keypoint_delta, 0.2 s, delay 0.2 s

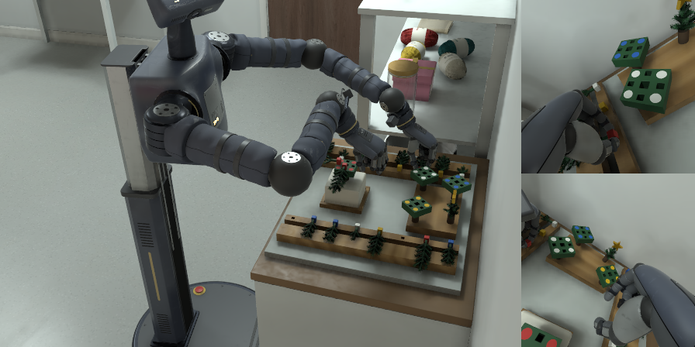R 245 923 1358, 4 100 8, 93 0 -36, 16, tips 15 25 124, 15 68 126, 6 43 70, -10 41 64, -22 40 58. L 422 1040 1525, -5 99 -13, -94 0 34, 1, tips 15 -36 124, 16 -59 125, 6 -44 71, -10 -40 63, -21 -39 56. Base. Camera 1100, -3 56 83, 100 5 0

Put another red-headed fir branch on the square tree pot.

R569540416502499506503499507t500500500i500500500m500500503r500499501l501500501 L468444491504500498495500501t501489496i502510497m500500496r500500496l500499497 B500500500
